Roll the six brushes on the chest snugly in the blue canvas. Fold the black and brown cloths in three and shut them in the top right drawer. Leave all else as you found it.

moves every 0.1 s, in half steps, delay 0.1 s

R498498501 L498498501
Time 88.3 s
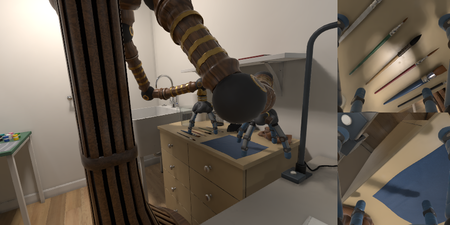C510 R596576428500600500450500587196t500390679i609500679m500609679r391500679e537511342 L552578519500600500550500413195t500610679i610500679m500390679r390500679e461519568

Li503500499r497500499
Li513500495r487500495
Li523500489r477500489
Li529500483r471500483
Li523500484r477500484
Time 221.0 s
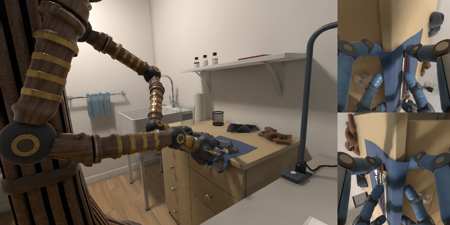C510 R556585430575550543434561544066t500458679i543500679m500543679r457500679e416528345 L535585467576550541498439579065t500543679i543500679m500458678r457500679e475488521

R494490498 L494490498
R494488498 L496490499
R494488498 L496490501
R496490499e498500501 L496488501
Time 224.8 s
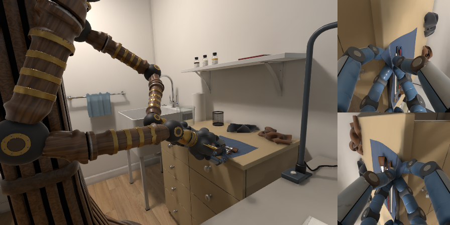C510 R554580427575552542434561544000t500494682i527502683m500513681r486500681e414526343 L533579466575551541498439579006t500509680i532498682m500484680r488499681e476485523

Rt500504498i485498496r511500500 Li486502496m500508498r511501498
Rm499496497r512500498 Li485502496m499509498
Ri484498495 Lm499507498
Ri483498495 Li486502496m499504497
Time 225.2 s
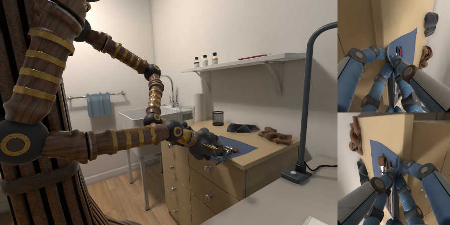C510 R553580427575552541434561544000t500494682i526502684m501513682r488500685e414526343 L532579466575551541499439579003t500508683i529498683m501486682r488499684e476485523

L511498505i485502496
Ri482498495 Li484502496
Ri481498494
Ri480498496 Li483502495
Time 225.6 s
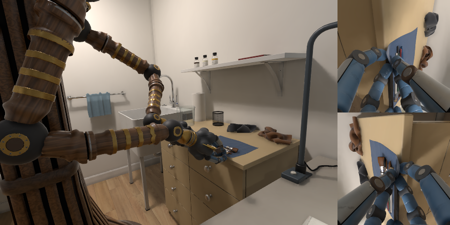C510 R553579427575552541434561544000t500494682i524502685m501513681r488501685e414526343 L532579466575552541499439579003t500508683i528498684m502485681r489498684e476485523

Ri478498494 Li482502495r508502497
Rt500506497m499492496r512499495 Li481502494
Rt500510495i476498486m499486493r519499491 Li480502494
Rt500514492i471498482m499481489r525499487 Li479503495
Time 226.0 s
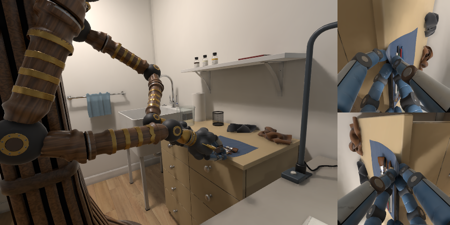C510 R553579427575552541434561544000t500495682i521502687m501513681r488501685e414526343 L532579466575552541499439579003t500508683i525497685m502485681r489498684e476485523

Rt500515492i469498481m499479488r527499486 Li479503495
Rt500515492 Li478503494r508502497
Rt500512494i480497489m499484491r521499489 Lt500489495i479503489m498510495r515502494
Rt500509496i485497492m498488494r517499492 Lt500485492i474504484m498516491r521502489
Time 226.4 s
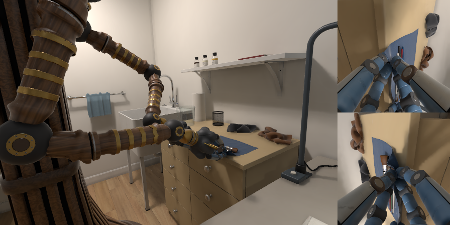C510 R555579430575550543434561544000t500495681i514503683m502512681r488501684e416527343 L531579466575553541499439579003t500508683i519496687m502485681r489498684e476485523

Lt500482491i470504481m498520489r526502487
hold
Rt500510495i483496491m498486493r519499491 Lt500485492i479504487m497516491r523503488
Rt500511494i481496489m498484491r521499489 Lt500486493i481504489m498514492r521503489
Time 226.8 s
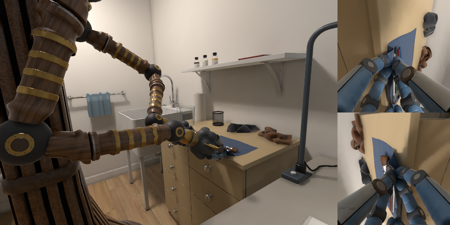C510 R555579429575550543434561544000t500495682i514504683m502513681r488501685e416527343 L534579467576551541498439579000t500506682i513496682m502487680r490497684e476485523

Rt500513493i479497488m498483490r523499488 L496500499t500487494i482504490m498513493r519503491
R498502499t500514493i478497487m498481489r525499488 Lt500490495i485504492m498510495r516503493
Rt500515492i476497486m498480488r526499486 L498502501
Rm498479488r527499486
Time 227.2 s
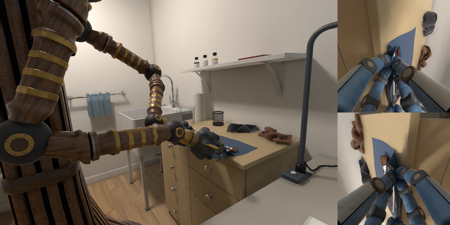C510 R555579429575550543434561544000t500495682i514504683m502512681r488501685e416527343 L534579467577550540498439579001t500507682i513497682m503486680r490498684e476485523

R498504501 L498502501t500487494i484503491m497512494r518502492
L498504501t500486493i482503490m497513493r519502491
Lt500485493i480503489m497515492r521502490
R498506501 L498504501t500484492i479503488m498516491r523502488
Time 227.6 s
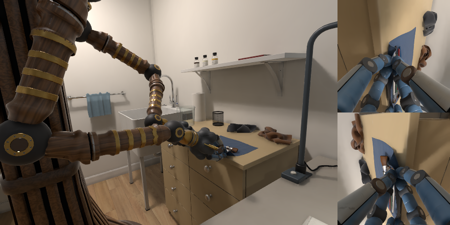C510 R555579429575550543434561544000t500495682i514503683m502512681r488501684e416527343 L534579467577550540498439579001t500507682i513497682m502487680r490498684e476485523

Lt500483491i478503487m498517490r524502487
Ri476497486 L498506501t500482491i477503486m497518489r525502487
R499508502
L499506502
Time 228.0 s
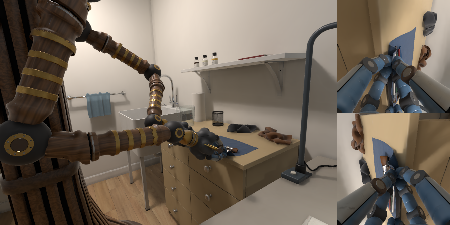C510 R555579429575550543434561544000t500495682i513503682m502512681r488501684e416527343 L534580467577550541498439579001t500507683i512497682m503487680r490498683e476485523

R499508502
L499508502
R499510502
Li478502487
